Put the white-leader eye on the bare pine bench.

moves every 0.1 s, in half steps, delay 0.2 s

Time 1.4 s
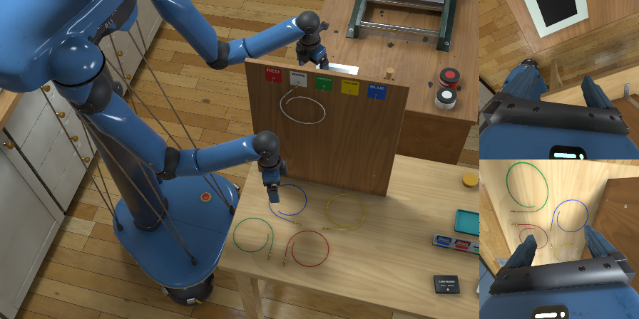C557 R483904480506600500502500600094e405872485 L520904596508600500569495428094e440872591

hold
R504496502504498498500
R509492507508498499493
R519482514517494496500
R530470523527490493485
R539454530535486490500
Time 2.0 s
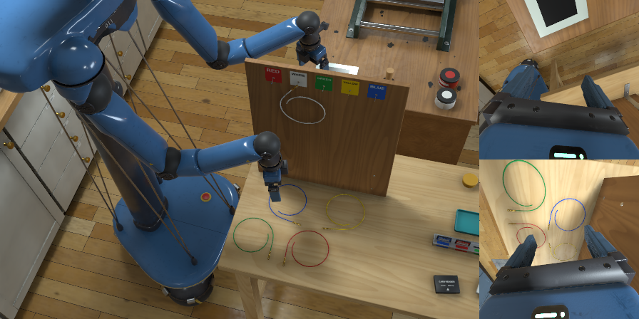C557 R485903481507600505500495600090e406872485 L520904596508600500569495428094e440872591

R543438533544484487491
R543422531546482483500
R541412527547480479490
R536404522545480479500
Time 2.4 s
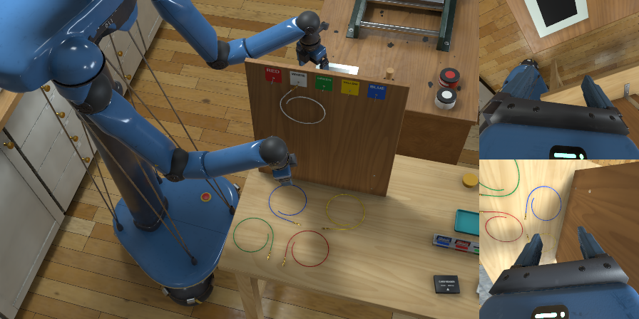C557 R494891488513593534488467594070e412868481 L520904596508600500569494428094e440872591

R528398517543480479489
R521392512541478476500
R513392508539478476488
R508392505537480476500
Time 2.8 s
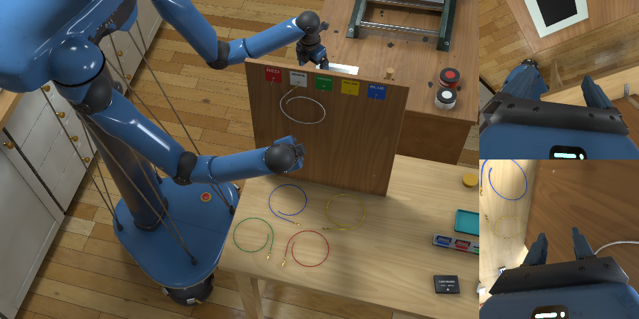C557 R501869492519574565466443575049e420863474 L520904596508600500569494428094e440872591

R502390502537480476491
R496394502533480477500
R490398501531480477500
R488406503526482479500
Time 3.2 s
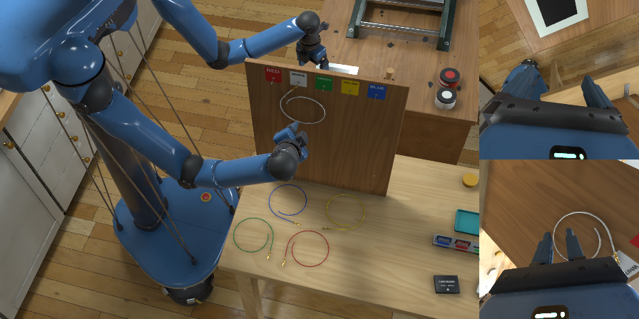C557 R502845493519549585444434550028e426857468 L520904596508600500569494428094e440872591

R487420507522482482500
R488436515518484486500
R489452523513488489500
R493470527509492493500
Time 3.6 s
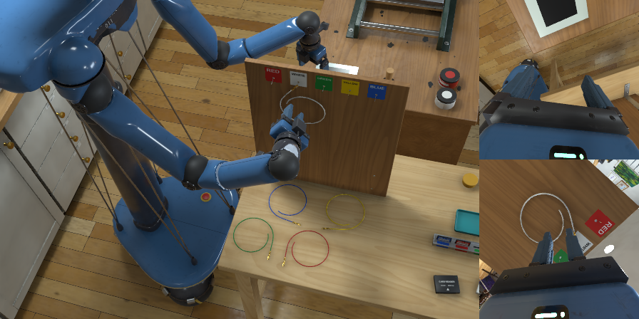C557 R500826494512530595429436529028e430852463 L520904596508600500569495428094e440872591

R497486526504496496500
R500496518
R499500506500498500500
R500500500
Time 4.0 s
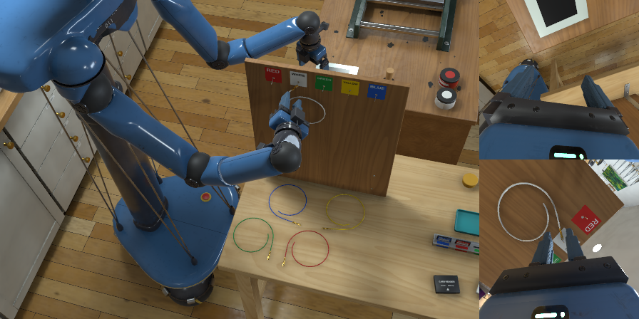C557 R499820499508524597425438522028e432851465 L520904596508600500569495428094e440872591

hold
hold
hold
R500500504
R501500510500500500493
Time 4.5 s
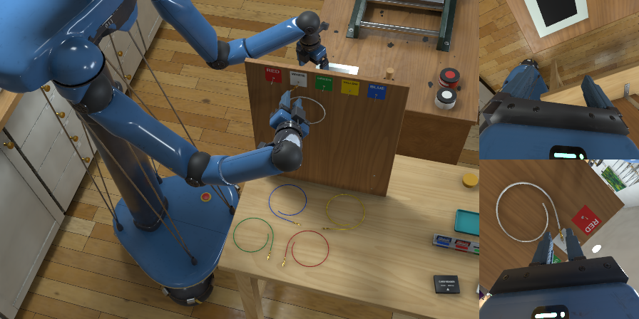C557 R499820500508524597424438522028e432851465 L520904596508600500569495428094e440872591

R502502520500500498500
R501504530500500498488
R500506534498500498500
R501506530498500496489
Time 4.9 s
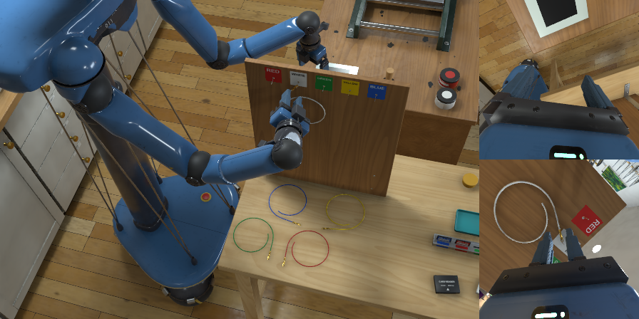C557 R499821502508524597424439522028e432851466 L520904596508600500569495428094e440872591

R502504522
R501502512
R500500504
R500500502
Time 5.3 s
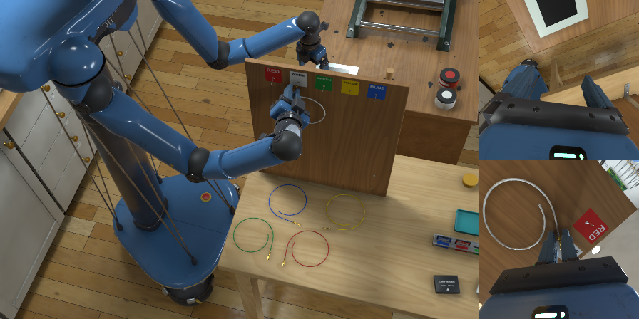C557 R500822509508525596423440522014e432853470 L520904596508600500569494428094e440872591

R500500500500500500486
hold
hold
hold
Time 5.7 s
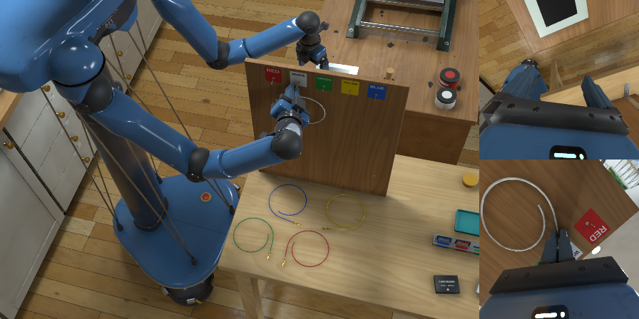C557 R500822509508525597423440522004e432853470 L520904596508600500569495428094e440872591

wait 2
R502500498497500490500
R505500494492500477500
R505500492491500471500
R505500492492502467500
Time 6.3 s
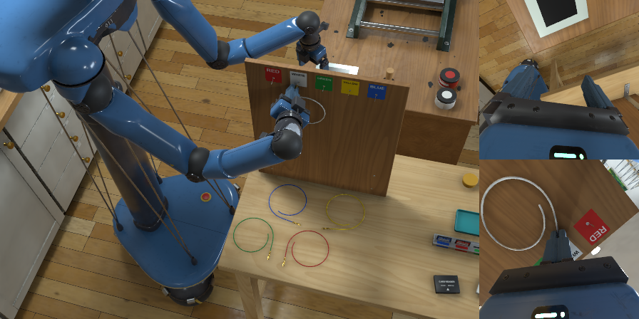C557 R500822509508525596422441522004e432853470 L520904596508600500569494428094e440872591

R505502492492500465500
R505502491490500465500
R503500490491500471500
R503498492494500479500
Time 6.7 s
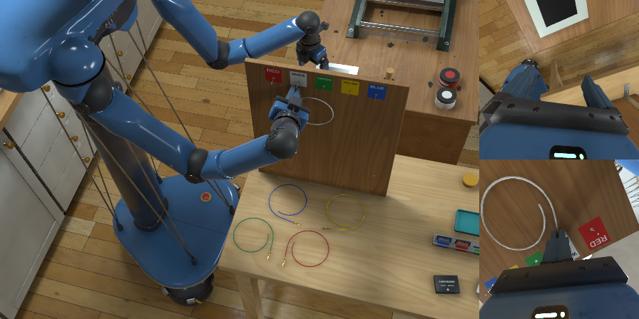C557 R501822507516529594410466526004e431854470 L520904596508600500569495428094e440872591

R501494492497500488500
R499494492
R497496490
R496496485
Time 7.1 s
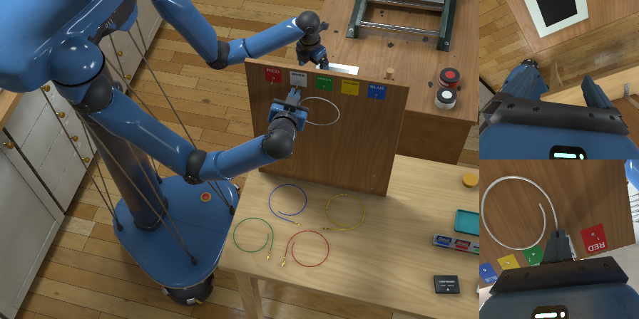C557 R502822506521530593405483527004e430854469 L520904596508600500569494428094e440872591

R492498479
R491500473
R493500473
R494498479
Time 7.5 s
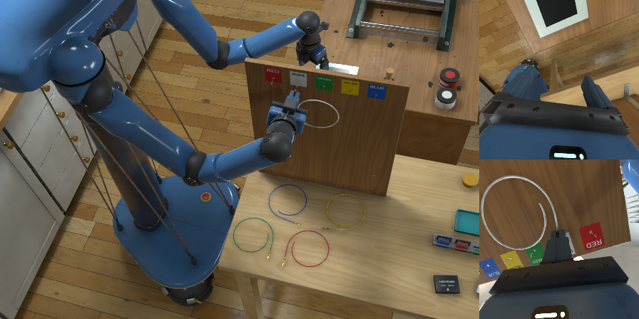C557 R501821502521530593405483527004e430854467 L520904596508600500569495428094e440872591

R495498489
R498500498
hold
hold
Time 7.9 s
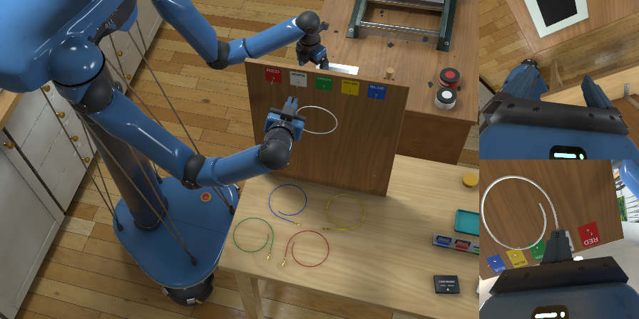C557 R500821498521530593405483527004e429854465 L520904596508600500569495428094e440872591

hold
R498508500e500510500 L498508500e500510500
R498526500e500526500 L498524500e500526500
R500540500e498540500 L500540500e500538500
R502548500e498544502 L502550500e498542500
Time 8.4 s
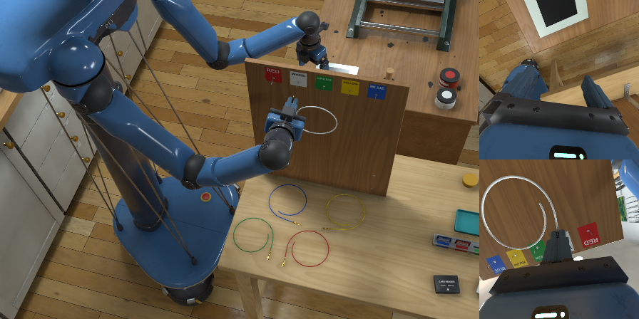C557 R499822498521530593405483527004e429855465 L520905596508600500569494428094e440873591

R502548500e498544502 L500548500e498542500
R500544500e498542500 L498544500e498542500
R498538500e500540500 L500538500e500540500
R498528500e504536498 L500528500e504538500
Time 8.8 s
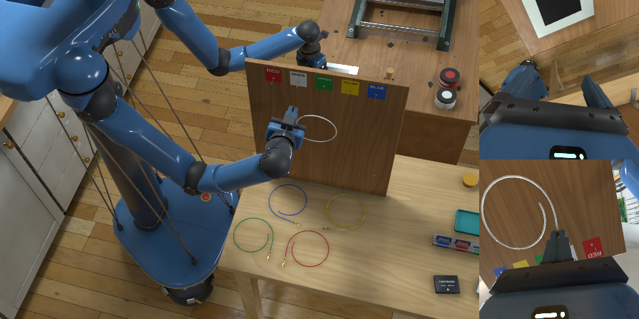C557 R500833498521530593405483527004e429864465 L520915596508600500569495428094e439882591

R498512500e506522499 L500514500e504526500
hold
hold
hold
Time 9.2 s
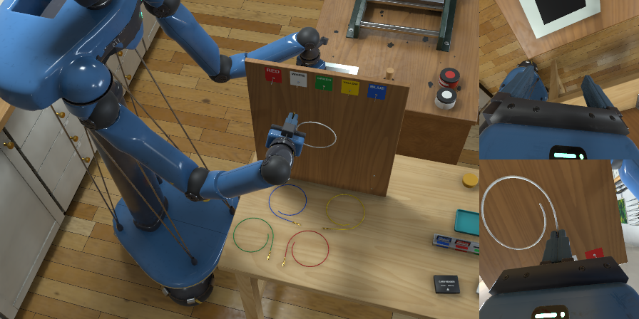C557 R500839498521530593405483527004e429871465 L520922596508600500569495428094e440890591

L498500500
R500502500
R507506495498502498500
R516514486495504493500
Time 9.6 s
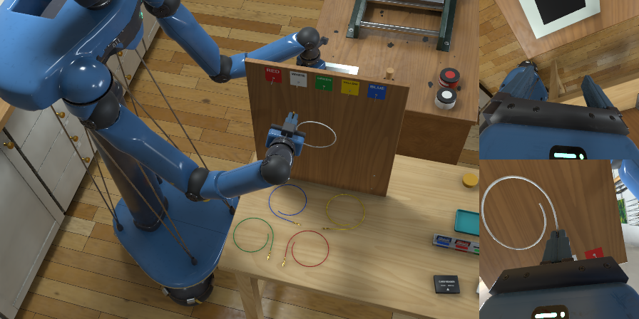C557 R499839498521530593405483527004e429871465 L520922596508600500569494428094e440890591

R533528475487508487500
R552544468482514482500
R563562459474516477500
R568572451467514474500
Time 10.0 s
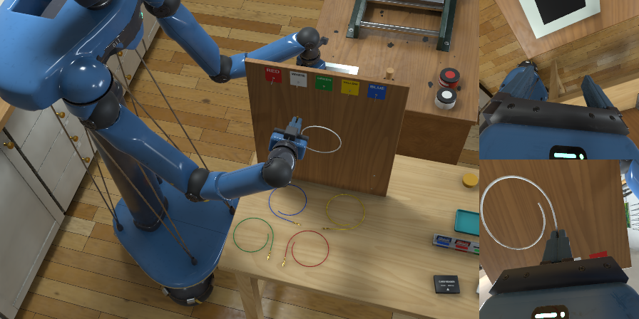C557 R504842495526533591405490531004e429871464 L520922596508600500569494428094e440890591

R566578447463512474500
R562582445458510475500
R555586442456508479500
R547586439452504481500
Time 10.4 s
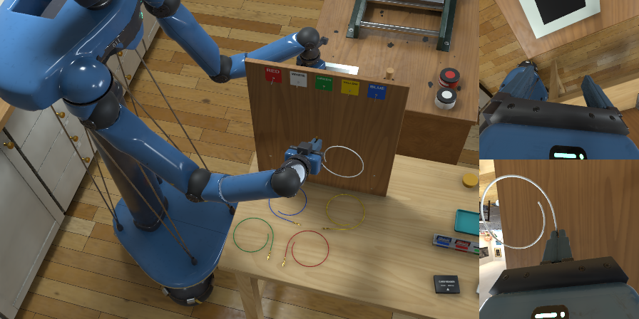C557 R518858484541547578409515539004e430871464 L520922596508600500569494428094e440890591

R540588434450500482500
R534590433447498486500
R526590430445494490500
R520588430445490492500
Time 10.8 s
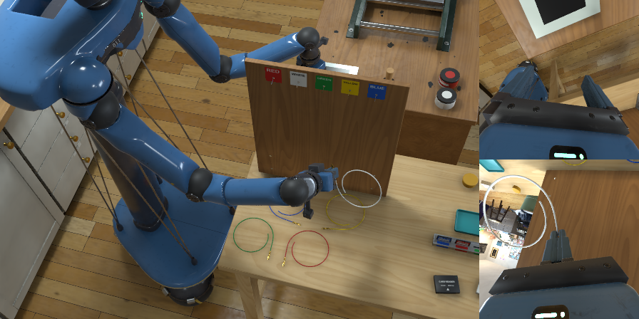C557 R529877471551564558414541531004e430870464 L520922596508600500569494428094e440890591

R514586429444486496500
R506584430444482498500
R500580432445478502500
R495578433447478504500
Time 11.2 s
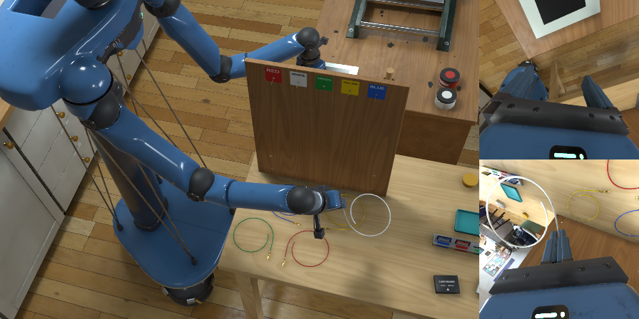C557 R533897456551579533415553504004e431870464 L520922596508600500569494428094e440890591

R493572437449476506500
R489570438449472508500
R486566442451470511500
R482566446454470513500
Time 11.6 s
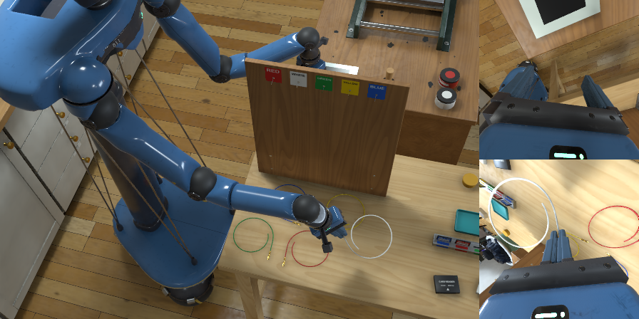C557 R532914441545589508416545469004e431869464 L520922596508600500569494428094e440890591

R481564452458468515500
R481564458460468516500
R483560468466472512500
R485556476475478509500
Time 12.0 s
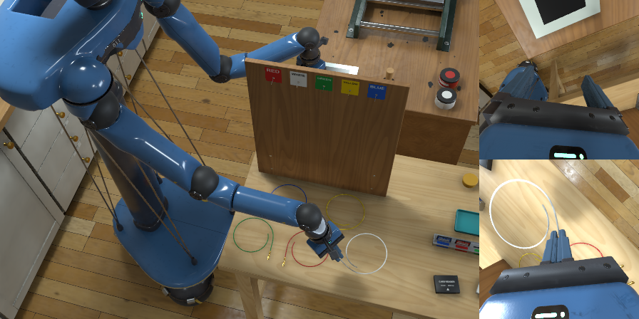C557 R529929429537592486425521437004e433868465 L520922596508600500569494428094e440890591

R487544487485486506500
R489534495492492503500
R494522499496496502500
R496514502
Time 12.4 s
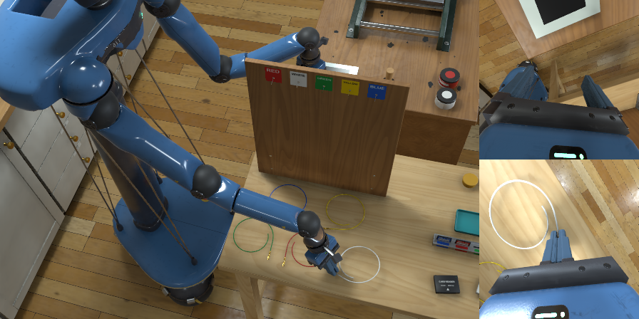C557 R525942423533591474436501423004e434867465 L520922596508600500569495428094e440890591

hold
hold
R498500500500500500510
R496498500
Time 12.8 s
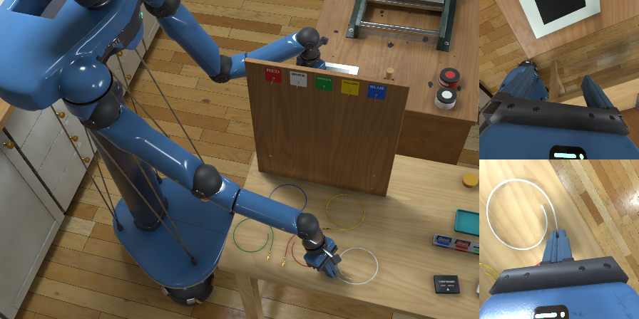C557 R525945423533591473437500422004e434866465 L520922596508600500569494428094e440890591

R494488501
R496472504500500500527
R495446506
R491426507500500500540
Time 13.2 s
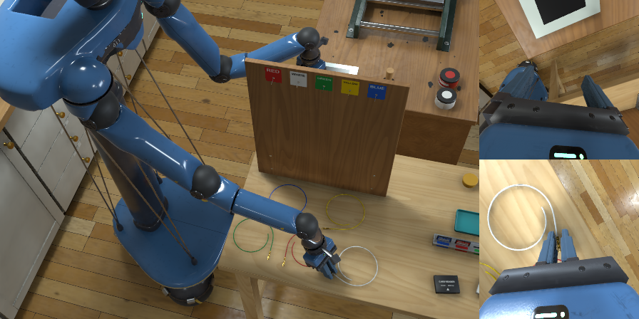C557 R524944423532591473437500422014e433868465 L520922595508600500569495428094e440890591

R489412509500500500537
R487408511500500502540
R489416509500500502528
R493430507
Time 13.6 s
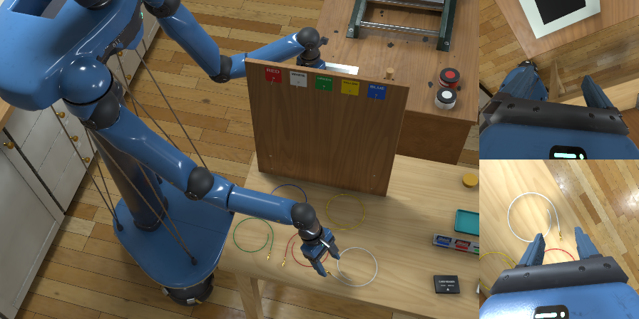C557 R522929425533591473437500422066e428873467 L520922596508600500569495428094e440890591

R495452506
R498470504
R500486502
hold
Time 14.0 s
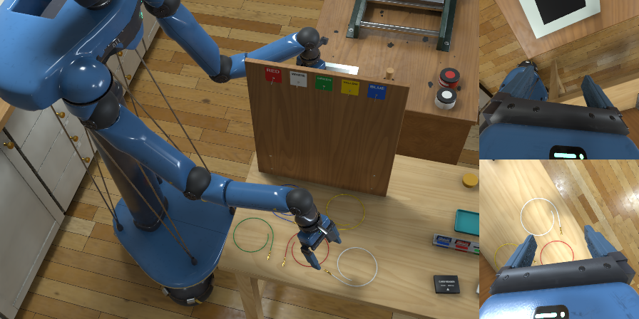C557 R520914426532591473437499422094e427874468 L520922596508600500569495428094e440890591

hold
hold
hold
hold
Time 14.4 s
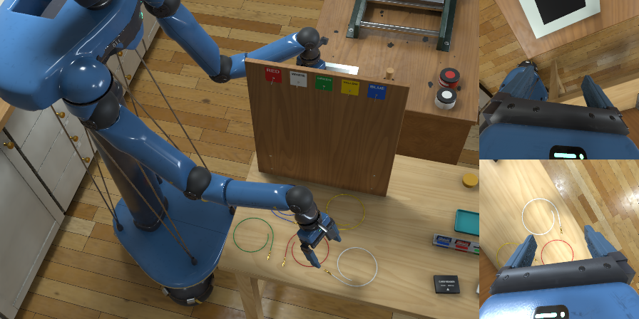C557 R520912427532591473437499422094e427874468 L520922596508600500569495428094e440890591

hold
hold
hold
hold
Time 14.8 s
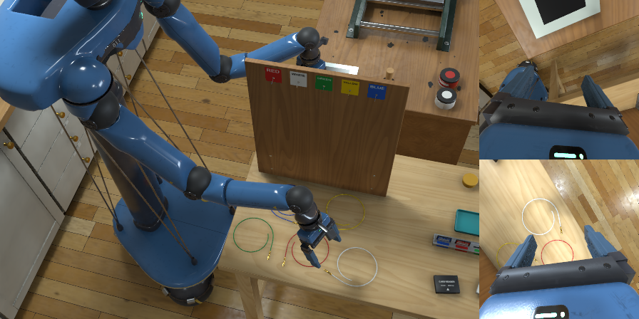C557 R520912427532591473437499422094e427874468 L520922596508600500569495428094e440890591

hold
hold
hold
hold
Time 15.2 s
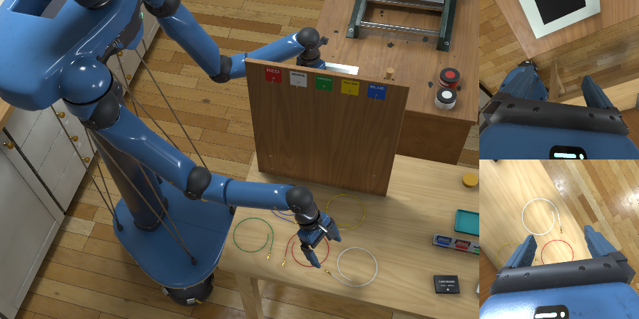C557 R520912427532591473437499422094e427874468 L520922596508600500569495428094e440890591

done
